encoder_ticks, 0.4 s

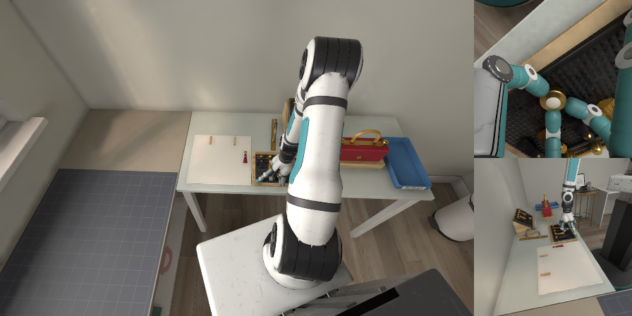R joints 29 49 120 0 11 -7, 415 -198 19, 0 0 -100, 93 -38 0, 25, tips 0 -20 133, 105 -34 136, 12 17 133, -12 17 132, -108 -35 133. Torso joints 750. Camera 9 161 924, 52 -19 -83, -34 -94 0
2380,2603,3416,2050,2175,1967,25,0,-20,133,105,-34,136,12,17,133,-12,17,132,-108,-35,133,750

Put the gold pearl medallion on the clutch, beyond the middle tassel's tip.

2379,2603,3415,2045,2176,1973,26,0,-21,133,105,-34,136,12,18,133,-13,17,132,-108,-35,133,750
